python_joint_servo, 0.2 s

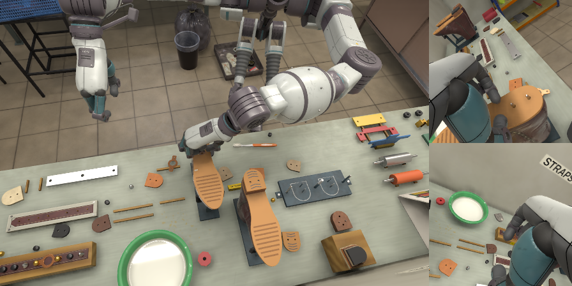R joints 152 58 -89 77 88 -79 17, 856 -458 374, 0 0 -100, 100 5 0, 30, tips 24 24 133, 24 93 135, 9 54 92. L joints 132 7 -81 62 101 -66 -17, 865 -222 199, -1 1 -100, -32 95 1, 11, tips 24 -35 134, 26 -79 135, 9 -55 89. Torso joints 276. Base. Camera 1246 -159 909, -51 -3 -86, -12 99 3
right.servo_j([2.653, 1.012, -1.557, 1.349, 1.533, -1.387, 0.297])
right.gripper.move(0.030)
right.move_thumb(0.024, 0.024, 0.133)
right.move_index(0.024, 0.093, 0.135)
right.move_middle(0.009, 0.054, 0.092)
left.servo_j([2.301, 0.115, -1.405, 1.081, 1.755, -1.159, -0.293])
left.gripper.move(0.011)
left.move_thumb(0.024, -0.035, 0.134)
left.move_index(0.026, -0.079, 0.135)
left.move_middle(0.009, -0.055, 0.089)
torso.move(0.276)
base.move(0.000, 0.000, 0.000)

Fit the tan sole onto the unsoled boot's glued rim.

right.servo_j([2.652, 1.011, -1.558, 1.349, 1.533, -1.386, 0.297])
right.gripper.move(0.029)
right.move_thumb(0.024, 0.023, 0.133)
right.move_middle(0.009, 0.054, 0.093)
left.servo_j([2.335, 0.103, -1.405, 1.048, 1.782, -1.180, -0.304])
left.gripper.move(0.017)
left.move_thumb(0.024, -0.032, 0.133)
left.move_index(0.025, -0.085, 0.135)
left.move_middle(0.009, -0.054, 0.093)
